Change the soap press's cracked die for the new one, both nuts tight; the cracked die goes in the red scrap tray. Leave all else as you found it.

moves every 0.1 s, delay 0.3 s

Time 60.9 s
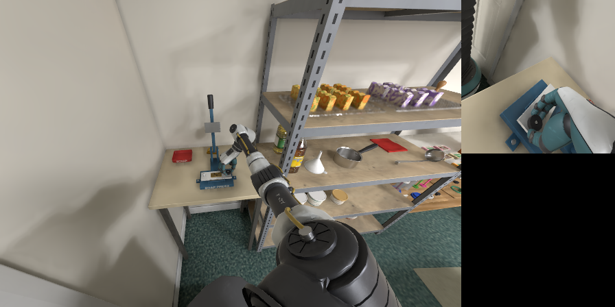C539 R498655399500600499408500462022t516527624i524564625m507564625r490542556l478542551e532603334 E456538

R499498497500546500500t500498500i500503500m500503500
R499498497500546500500
R498498498500547500500i500503500r500499502l500499502
R499498499500547500500i499502500m500501500r500499504
R498499499500548500500r500497505l501498505
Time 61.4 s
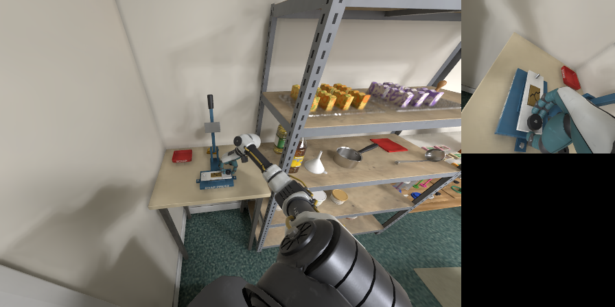C539 R498654399501600499403501524032t515522624i525569626m507569625r490543556l478542551e553611323 E456538

R499499499500551500500m500501500r500499506l500499503
R499499499500555500500l501498503
R500499499500558499500r500501503l501498503
R499499499500558499500r500500502l501499503
R499499498499559498500r500500502
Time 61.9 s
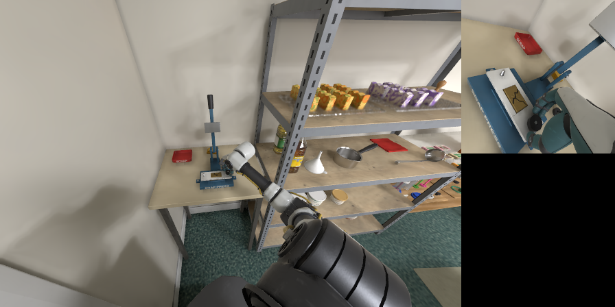C539 R497654399499600499452501588034t515522624i524571626m507571625r490540562l478540555e554621313 E456538

R499499498499559498500t500504500i500494499m500495500l500501502
R499499499499559499500
R499499499499555499500i500495500m500495500
R499499498499548499500t500503500i500496500m500495500
R499498497499531499500t500498500i500496500m500495500
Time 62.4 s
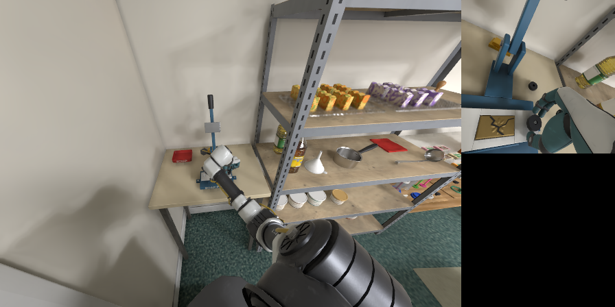C539 R498654399499600500547501588032t515523624i524570625m507570625r490540566l479539559e525629310 E456538

R500498497499504499500t500502500i500499500m500499500l500500499
R500498498500478500500t501508498i499497499m499497498r500500498l500500498
R500499498500458500500t501514497i499494498m499494497r500500497l501500497
R500498498500447500500t501514496i499493497m499494497r500500497
R500498498500443500500t501514497i499491498m500493498r500500497l501500497
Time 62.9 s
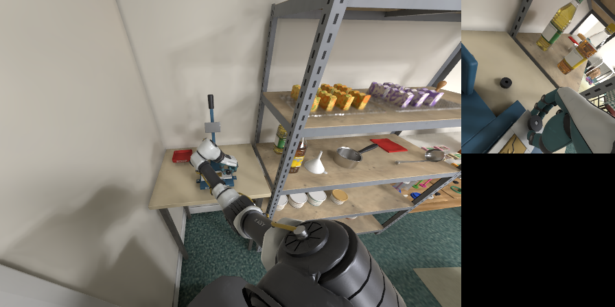C539 R498654399500600500590501544025t515525624i524565626m507565626r490540566l479539560e510621316 E456538

R500498499500442501500r500500497
R500498499500442501500t500513497r500500497l500500498
R500498498500442501500r500500497l500500498
R499498498500442501500
R499498498500443501500t499514496r500501497l500501498
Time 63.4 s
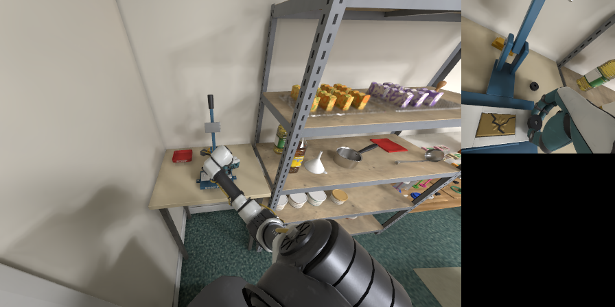C539 R498654399500600499526501597022t516528624i524565625m506564625r490540561l479539555e532629309 E456538

R500498498500448501500
R500498498500452501500
R500498499499454501500r499501499l500501499
R500498499499453501500
R501498499499453501500
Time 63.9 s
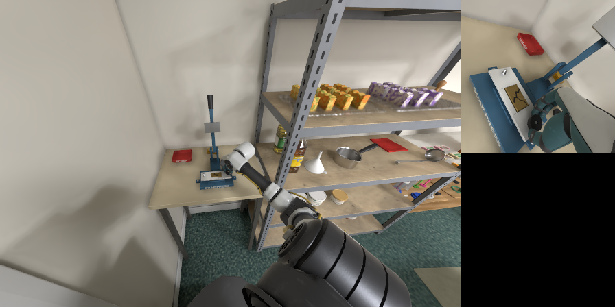C539 R497654399501600500435501576021t514528624i524564626m506564625r490541557l479540552e556619314 E456538

R501499499500452501500t501513496r500502499l500501499
R500499499500453501500
R500498499500458500500
R500498499500467500500t501511498i499493498m500495498
R500498498500486500500t500504499i499497499m500498499
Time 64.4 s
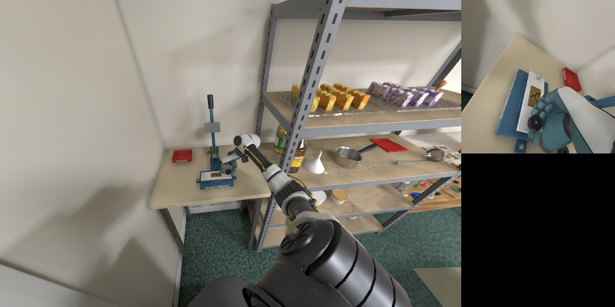C539 R498654399500600500400500506021t514528624i524564626m506564625r490542556l478542551e549610326 E456538

R500498498500507499500t499499500i500501500m500501500
R501498499501526499500t499498500i500503500m500504500
R502498499501538499500t499496500i500505500m500505500
R501498498500544500500t500495500i500508500m500506500r500498503l501498502
R499498497500546500500t501498500i500505500r500499503l500499503
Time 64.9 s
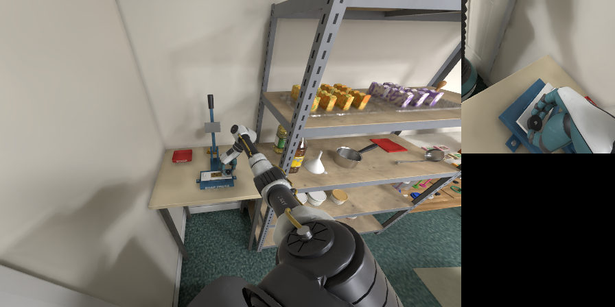C539 R498654399499600499405499467024t515526624i524565626m506564625r490543556l478542551e536604332 E456538

R498498498500546500500i500502500r500498506l501498505
R499498498500547500500r500499504l500499503
R499498499500547500500l501498503
R499499499500548500500i500499500r500500502l501499503
R499499499500551500500r500500502
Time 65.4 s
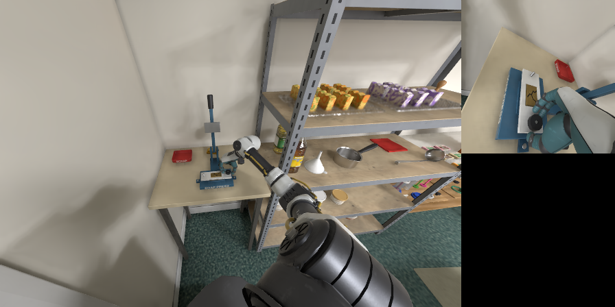C539 R498654399501600499407501538035t515522624i524573626m506571625r490542560l478540554e556613321 E456538

R499499499500554500500r500500502
R499499499500557499500r500500502l500500501
R499499499500559499500l500500501
R499499499499559499500r500500502
R499499499499559499500t500504500i500494500m500495500
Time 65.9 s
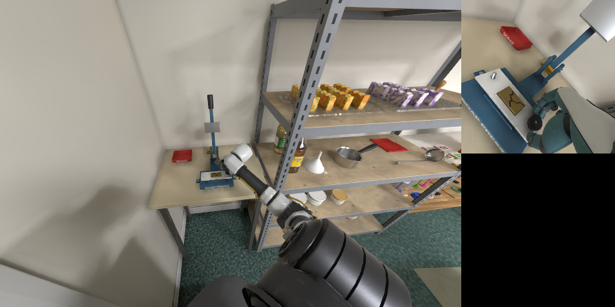C539 R498654399499600499467500595034t515522624i524571626m506571625r490541564l479539558e550624311 E456538

R499499499499559498500
R499499498499556498500t500504500i500494500m500495500
R499498498499549499500t500499500i500494500m500495500
R500498498499534499500i500494500m500495500
R500498497499507499500t500503500i499497499m500498499r500500499
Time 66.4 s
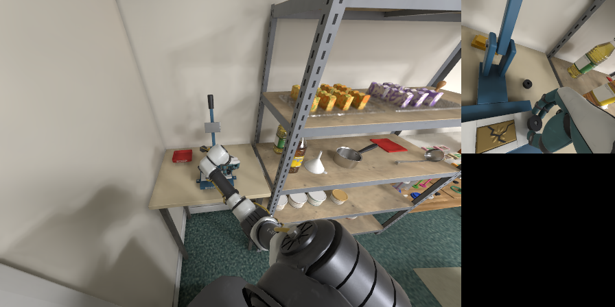C539 R498654399499600500562501578028t515525624i524567626m506568625r490541566l479539559e520627311 E456538

R500499497499481500500t501510498i498496498m500496498r500500497l500501498
R500499497499459501500t501516496i498494497m500493496l501500497
R500498497500448500500i499492497r500500497l501501497
R500498497500442500500i499491497m500492497r500500497l501501497
R500498498500441500500r500500497
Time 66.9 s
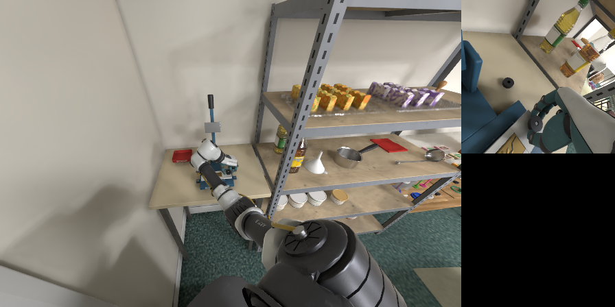C539 R498654399500600500586500551023t515526624i524563626m506565625r490541565l479539559e511622314 E456538

R500498498500440501500t498513497r500500497l500500498
R500498498500440501500r500500497l500500498
R500498498500440501500
R500498498500442501500t497514496m499493498r500501497l500501498
R500498498501446501500
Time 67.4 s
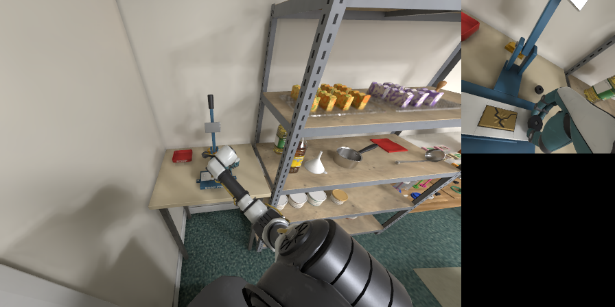C539 R498654399500600499510501600021t517527624i524563625m507564625r490541560l479540554e537629309 E456538

R501498498501450501500
R501498498500453501500r499501499l500501499
R501498499500453501500
R501498500500453500500
R501498500500452500500
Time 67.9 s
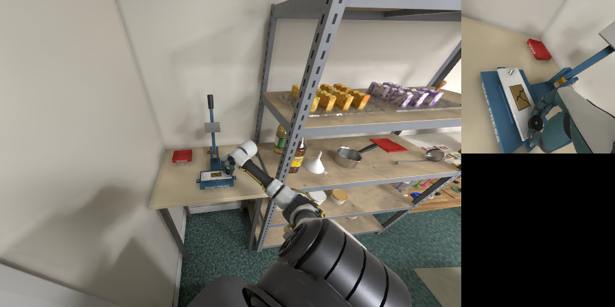C539 R497654399500600500425500566021t516528624i524563625m506565625r490542557l479541552e558616316 E456538

R501498500500451501500
R500498500500456501500
R500498499500464501500
R500498499500477501500t497513497r500501499
hold
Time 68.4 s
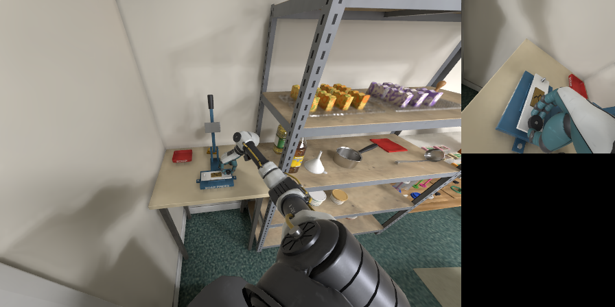C539 R498654399501600499400501492021t516528624i524563625m506565625r490542556l478542551e544609329 E456538

R500498499501497500500
hold
hold
R500498500500507500500t498508498i499495499m500495498
R500498500500517500500t500501500i500499500m500499500
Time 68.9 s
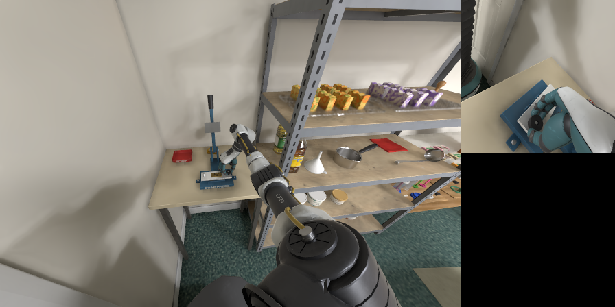C539 R498654399500600499409499459021t516528624i524563625m506565625r490543556l478542551e531602335 E456538

R500498500501529500500t500498500i500502500m500502500
R500498499501538500500t500496500i500503500m500503500
R500498499500544500500t500494500i499506500m500506500r500499501l500499501
R499497498500546501500t500496500i499506500r500499502
R498497497501546501500m500502500r500498506l501498505
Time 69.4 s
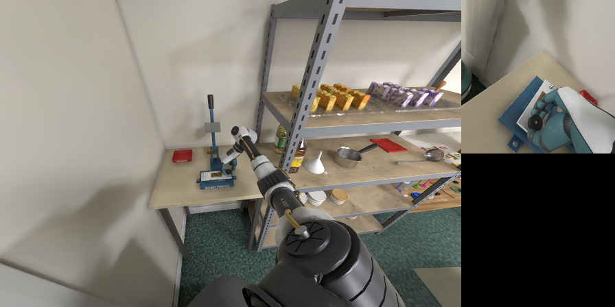C539 R498654399501600499402501479024t516527624i525565626m506567626r490543556l478542551e540607331 E456538

R498498497501547501500i500501500r500499504l501499504
R499498498500546500500l501498504
R499499498500548500500r500500502l501498503
R499499499500552500500
R499499499500555500500r500500502l500500502
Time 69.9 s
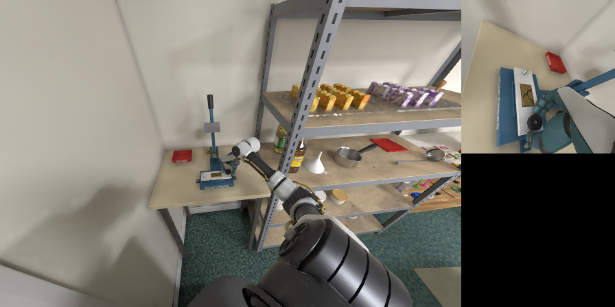C539 R498654399500600500416500554035t516522624i524572626m506572626r490541561l479540555e558614318 E456538

R499498500500557499500r500500502
R499499499499559499500t499500500r500500502
R499499499499559499500r500500502l500501501
R499499499499559499500t500505500i499494500m501494500
R499499499499559498500
